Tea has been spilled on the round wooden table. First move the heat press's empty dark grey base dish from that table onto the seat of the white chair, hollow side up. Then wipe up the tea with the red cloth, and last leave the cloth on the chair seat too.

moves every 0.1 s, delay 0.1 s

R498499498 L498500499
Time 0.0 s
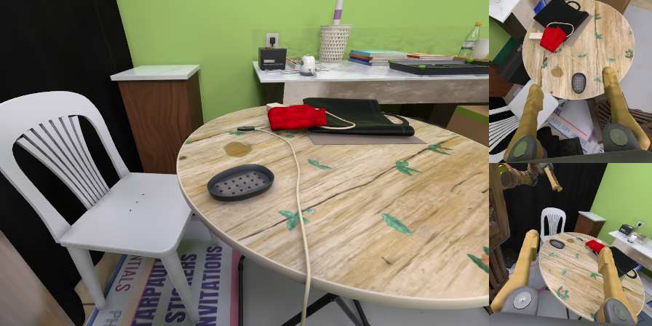C530 R581484271424507565565499576100e594425186 L482472326552573544569493428100e389471316 E544530

R499502499 L499501498
R499509498e505519513 L499508498e503500502
R499519499e505528513 L498518498e503510502
R499528499e505537513 L498528497e502519502
R499532499e506540513 L498532497e502523502
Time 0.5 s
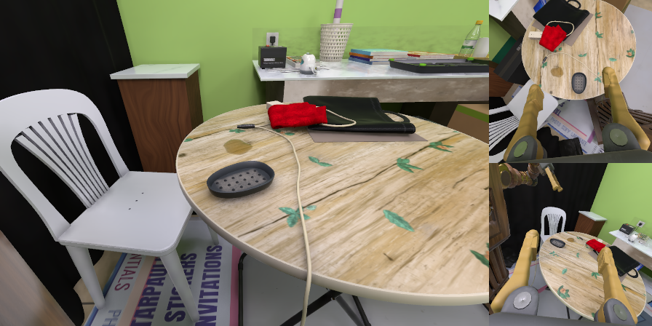C530 R581486271424507565565499576100e594426186 L482474326552573544570493429100e389472316 E544530

R499531499e505540513 L499532497e502522502
R499526498e504537512 L499527497e503518502
R499517498e502530510 L499519496e503511502
hold
hold
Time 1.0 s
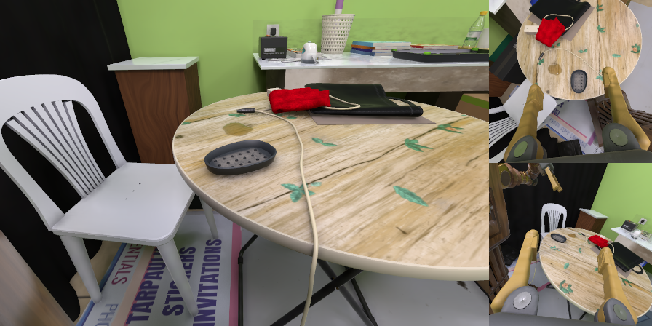C531 R582486270424507565565499576100e596427185 L484475325552573544570493429100e391473314 E544530

R499500499
hold
hold
hold
E481500
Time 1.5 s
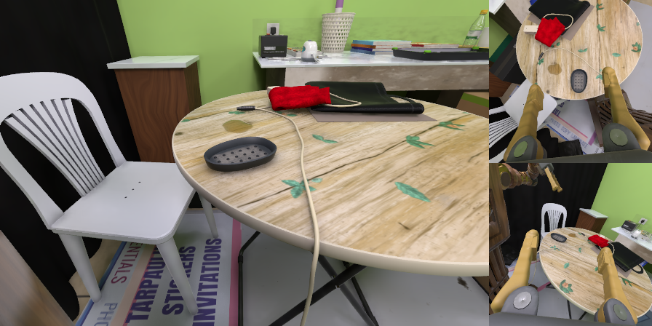C531 R582481274424507565565499576100e595423189 L483470329552573544569493428100e390468319 E544530

hold
hold
hold
hold
hold
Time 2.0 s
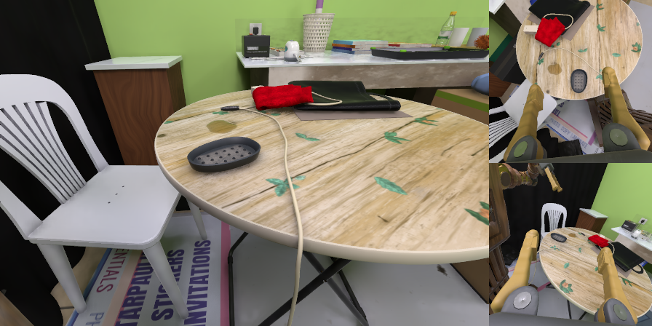C531 R578485279419507558558499581100e599427195 L476474325549573548575493434100e384472307 E540530

L503507503499501501500
L508518508499503502500
L514534513498505504500
L518547515498507506500
L520556513498508507500
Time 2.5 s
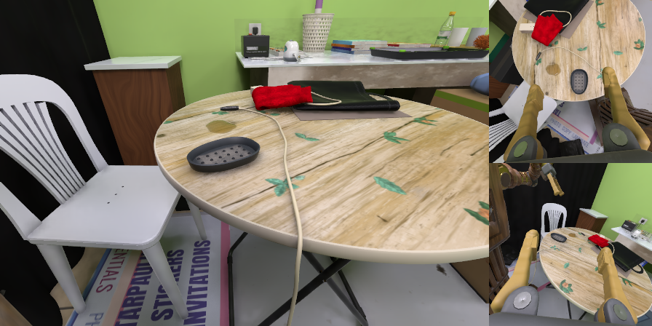C531 R578485279419507558558499581100e599427195 L479480328548575545573494432100e384473307 E540530

L521561510497509507500
L519564506497509507500
L517566502497509507500e514484514
L515567499497508506500e518484516
L513567497497508506500e522484519
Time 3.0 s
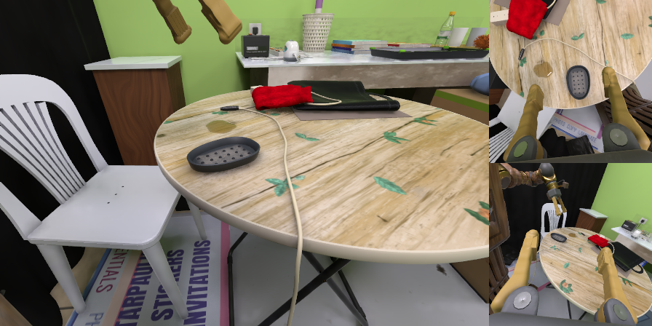C531 R578485279419507558558499581100e599427195 L487505332545582537565498424100e386473309 E540530

L509566497497508506500
L504563497497508506500
L501551497498506504500
L499537498
L498522498
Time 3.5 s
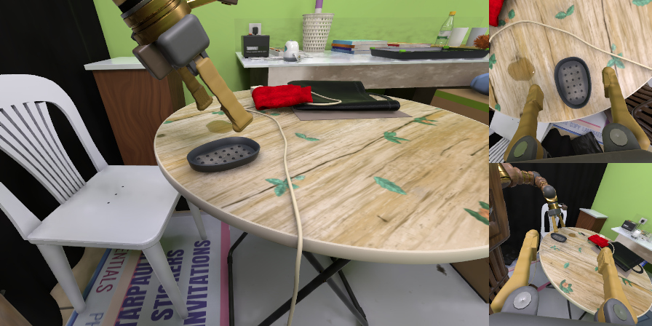C531 R578485279419507558558499581100e599427195 L491528332542586529558500419100e391471313 E540530

L498512499
hold
L498502499
hold
hold
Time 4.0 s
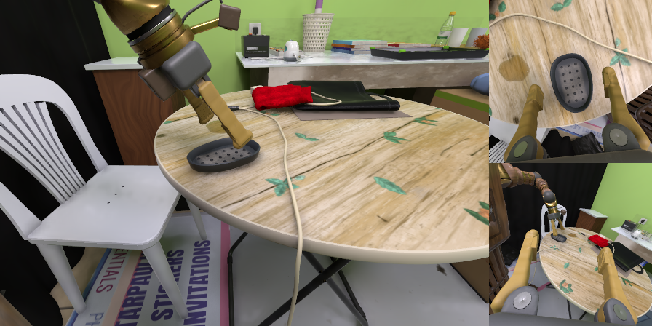C531 R578485279419507558558499581100e599427195 L491534331541586529557500418100e391471314 E540530

hold
hold
hold
L498498498
L497498498
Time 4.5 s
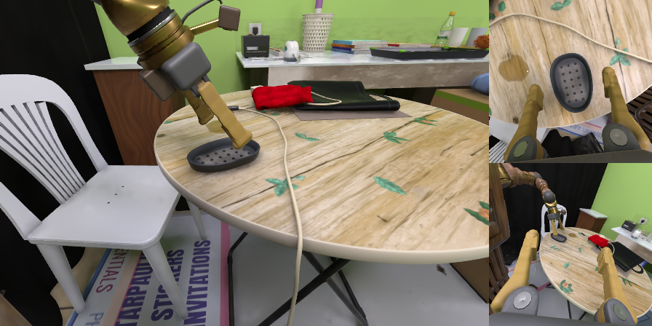C531 R578485279419507558558499581100e599427195 L491534331542586529557500418100e391471314 E540530

hold
hold
hold
L502506502
L505513504
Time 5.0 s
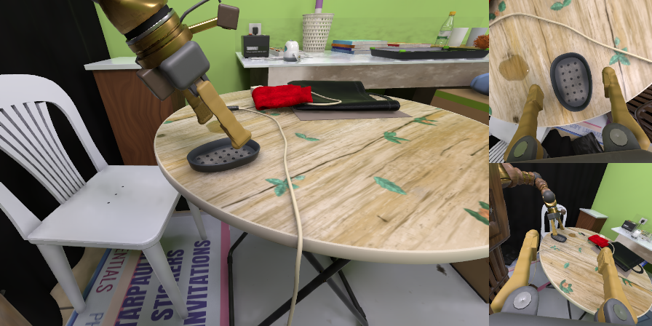C531 R578485279419507558558499581100e599427195 L490534331542586529557500418100e391472314 E540530

L506520505500501501500
L504523504
L502522502
L500519500
L499513499
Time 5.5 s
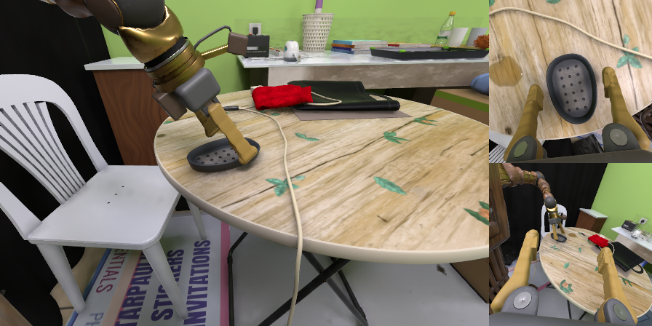C531 R578485279419507558558499581100e599427195 L493542333541587528556500417100e396470318 E540530

L498506498
hold
hold
hold
L498499499500500500481
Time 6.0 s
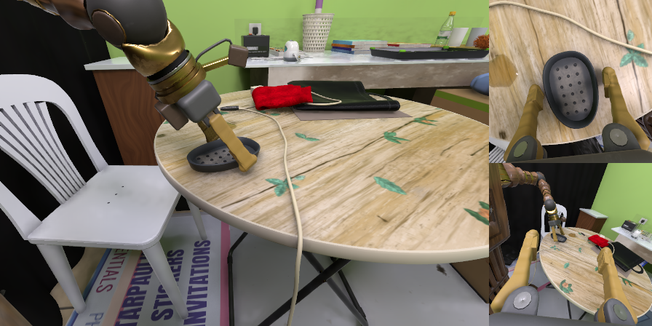C531 R578485279419507558558499581100e599427195 L493544333541587528556500417100e397470318 E540530

hold
hold
hold
hold
hold
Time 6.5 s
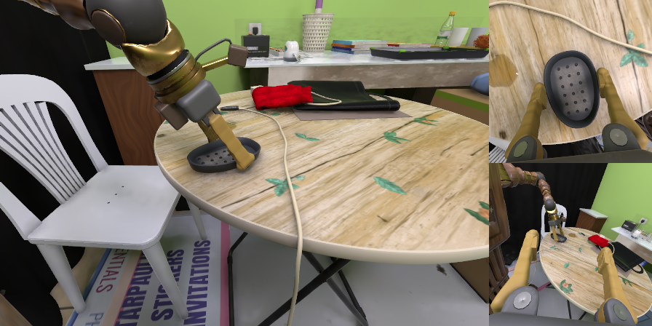C531 R578485279419507558558499581100e599427195 L492544333541587528556500417085e397470318 E540530

L499499499500500500494
Le511501507
Le508506506
hold
Le506509505
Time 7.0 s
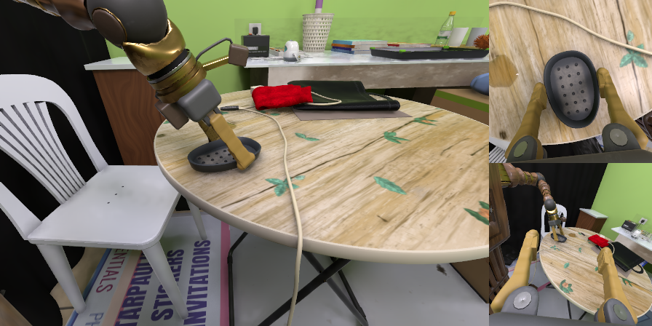C531 R578485279419507558558499581100e599427195 L493544333541587528556500417084e397471318 E540530

L497491500500497500500
L494481501500494500500
L484469506500488500500
L470462513501484500500
L455466520500482500500
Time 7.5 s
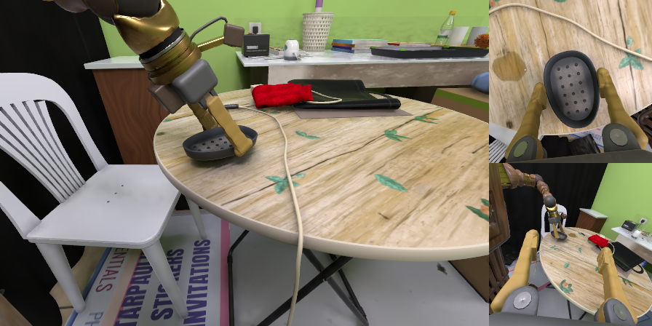C531 R578484279419507558558499581100e598426194 L490537334539587531563500422084e394473316 E540530

L444474525500482500500e466516468
L437485528500484500500e465518463
L434493529500485500500
L432500530500487500500
L431504530500488500500
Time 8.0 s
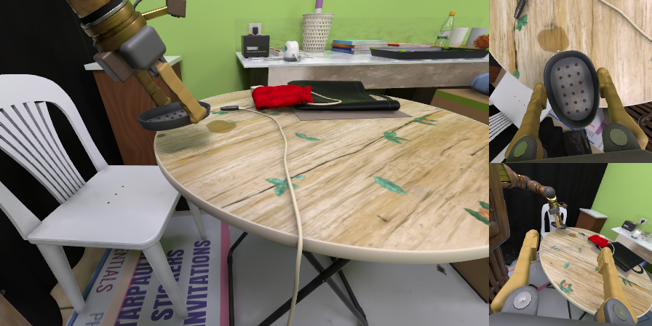C531 R578485279419507558558499581100e599427195 L468530344532586539578500438084e378482299 E540530

L432507531500488501500
L433509530500488501500
L435512531500486501500
L436515532501484500500
L442523532501482500500
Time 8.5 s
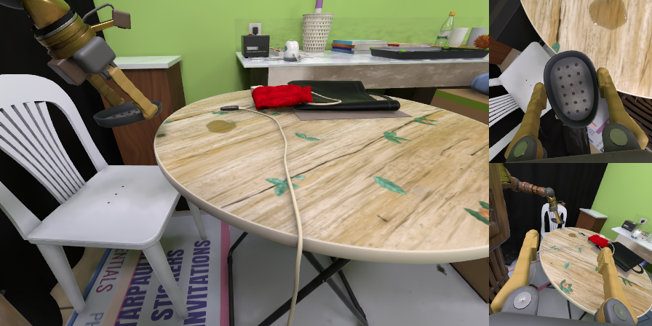C531 R578485279419507558558499581100e599427195 L442533356524587544588500452084e370490281 E540530

L449533532501480500500
L458543531500480500500
L465551531500481501500
L471556531500483501500
L474558530501486500500
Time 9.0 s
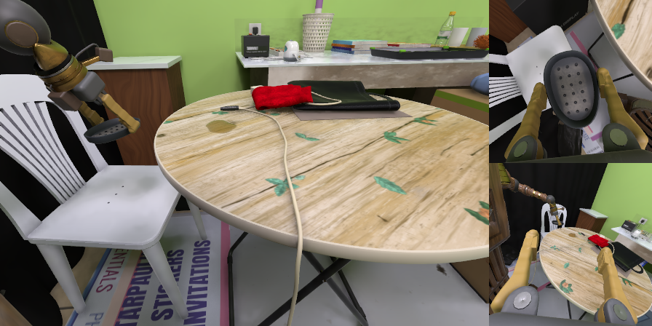C531 R578485279419507558558499581100e599427195 L425546368514587548597499474084e369492279 E540530

L477560530501488500500
L479560528501489500500
L481559526500490500500
L480556525501489500500
Re504510513 L478551525501489501500e567457585
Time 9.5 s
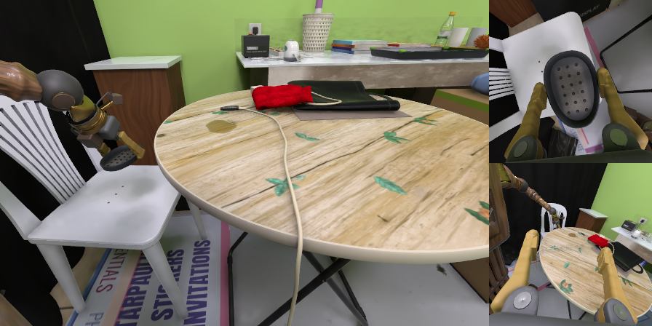C531 R578485279419507558558499581100e599427195 L415573381504587550600499493084e375489293 E540530

L481548524501490501500e579469582
L487546519500491500500e578493569
L494553514499489499500
L495560508498485499500
L496565502498484499500
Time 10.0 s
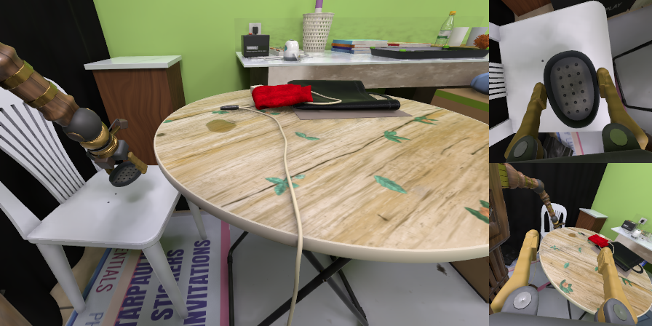C531 R578484279419507558559499581100e599426194 L407592390496586551600500508084e396481318 E540530

L499563496499485500500
L501553492499489500500
L502541491500493500500
L501529491
L501521492
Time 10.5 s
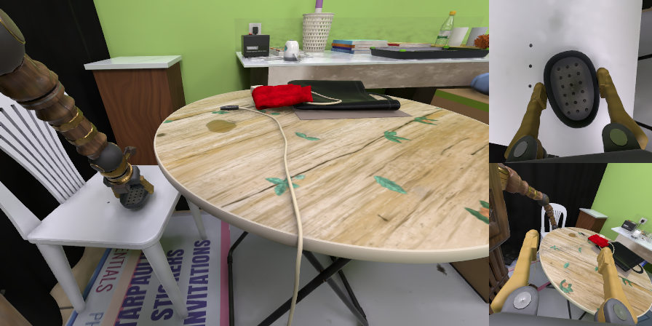C531 R578485279419507558558499581100e599426194 L407614391488587548597500524084e412500323 E540530

L501514492
hold
hold
hold
L500500492499500500500
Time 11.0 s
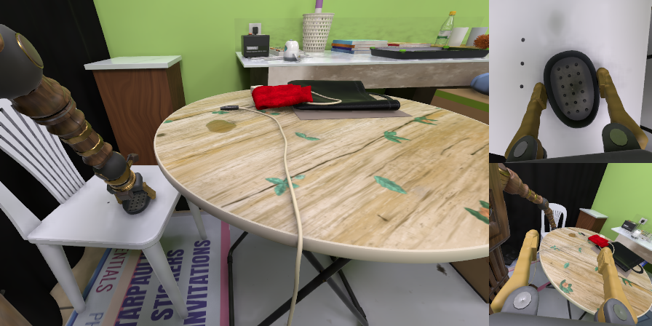C531 R578485279419507558558499581100e599426195 L407619391487587548597500525084e416507322 E540530

hold
hold
hold
hold
L500499492500500500500
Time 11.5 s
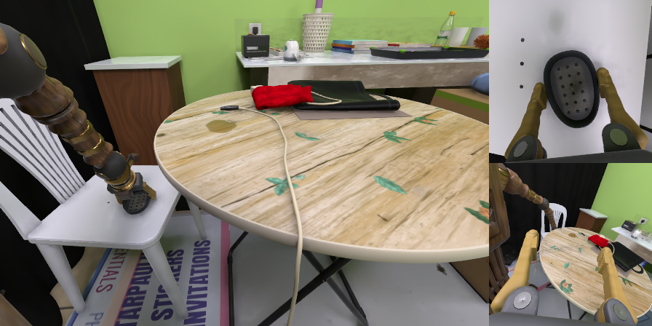C531 R578485279419507558558499581100e599426195 L407619392488587548597500525084e417507323 E540530

hold
hold
hold
L499499493500500500515
hold
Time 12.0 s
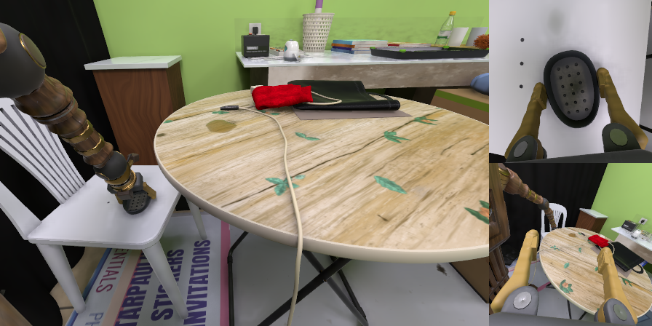C531 R578485279419507558558499581100e599426195 L407619391488587548597500525085e417507323 E540530

hold
hold
hold
hold
hold
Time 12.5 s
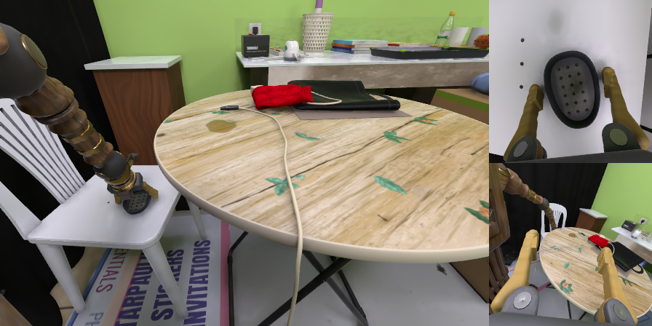C531 R578485279419507558558499581100e599426195 L407619392487587548597500525099e417507323 E540530

hold
L501499492
hold
hold
hold
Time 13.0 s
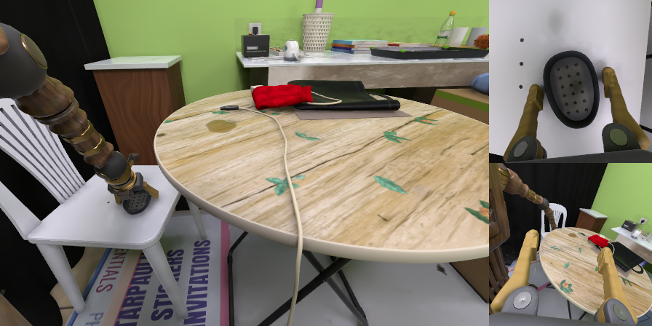C531 R578485279419507558558499581100e599426195 L407619392487587548597500525099e417507323 E540530

L499487493
L499474494
L500454496501501500500
L502441498
L504432501501501500500
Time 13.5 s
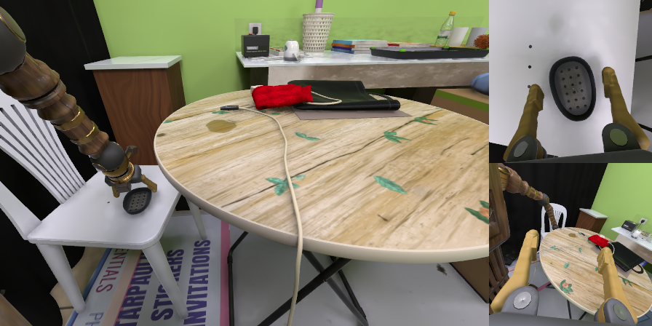C531 R578485279419507558558499581100e599426195 L407610392487587549597500525099e413500324 E540530

L506428504501501500500
L506427507501501500500
Re503508512 L507426509e484455493
L508425511500501500500e485463490
L509424512500501500500e486470489
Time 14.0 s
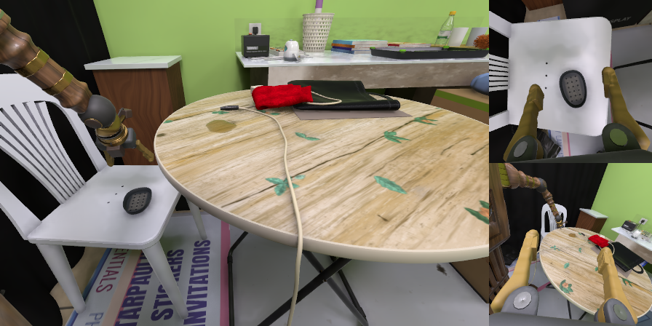C531 R578485279419507558558499581100e599426195 L410582395488586550597500523099e399478320 E540530

L510424513e489475490
L511424514500501501500e499474497
L513424514e507470502
L516424514501501501500e514467507
L522427513501501500500e520465510
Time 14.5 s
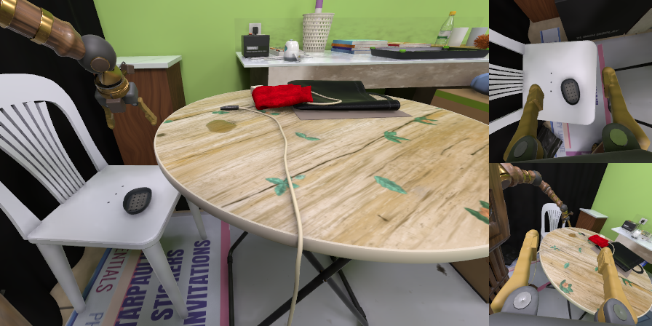C531 R578485279419507558558499581100e599426195 L416557401489586550598500521099e391469313 E540530

L528432511501501500500e526465513
L540441508501502500500e535464518
L551452505501502500500
L562465502501503500500
L568476500
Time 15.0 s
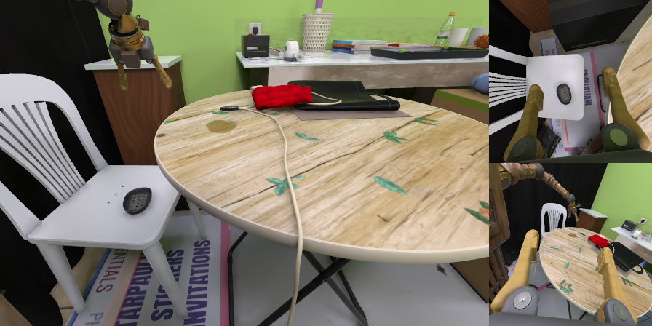C531 R578485279419507558558499581100e599426195 L432531408490585552598500519099e396458316 E540530

L572483498501502500500
L573487497
L573490496501502500500
L573491496
L573493495501502499500
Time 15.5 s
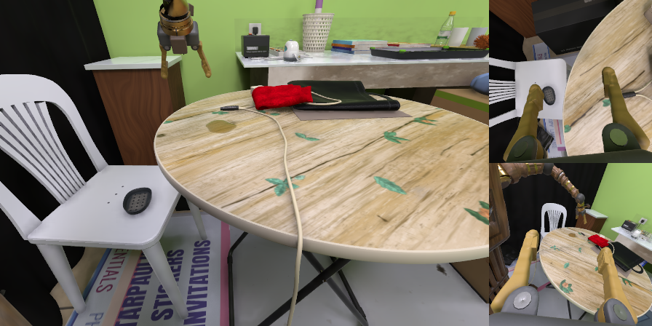C531 R578485279419507558558499581100e599426195 L461525408491585553599500517099e416447323 E540530

L573493495
L573494495
L572494495501501500500
L571495494501501500500
L567495494
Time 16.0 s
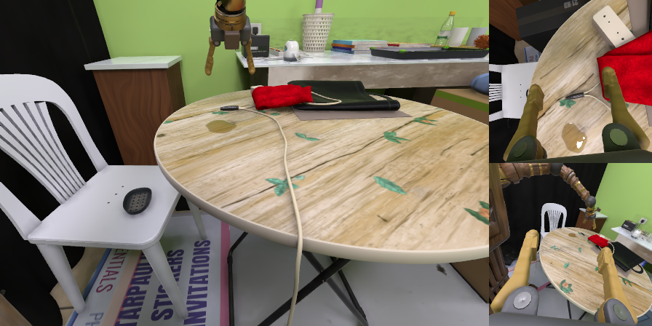C531 R578485279419507558558499581100e599426195 L490523408492584553599500515099e440445328 E540530

L556496494
L542497495
L524498496
L511498497501501500500
hold
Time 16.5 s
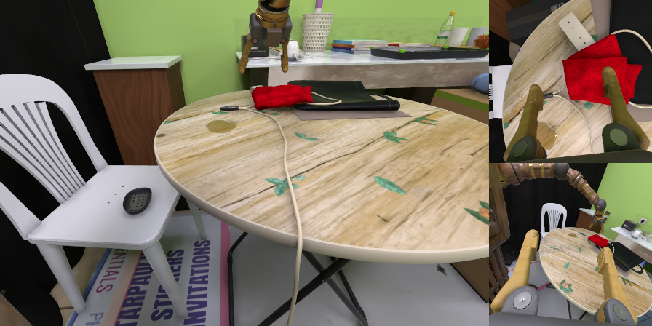C531 R578485279419507558558499581100e599426195 L510522407492584554599500515099e458448328 E540530

hold
hold
hold
hold
hold
